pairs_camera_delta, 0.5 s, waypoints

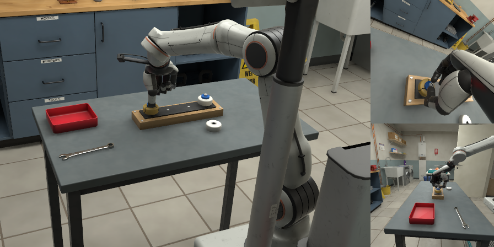R -113 -69 1590, -7 87 48, 2 -48 88, 3, tips 25 48 155, 25 85 156, 9 61 105, -14 57 94, -30 55 84. Camera 791, 6 -87 -49

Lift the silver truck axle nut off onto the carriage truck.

position x=-1 y=+0 z=-1 rotation rx=-2.9 ry=+44.5 rz=+23.5 grip=-3 thumb thumb_x=+0 thumb_y=+5 thumb_z=-1 index index_x=+1 index_y=-5 index_z=+0 middle middle_x=+0 middle_y=+0 middle_z=+0 ring ring_x=+0 ring_y=+0 ring_z=+0 little little_x=+0 little_y=+0 little_z=+0
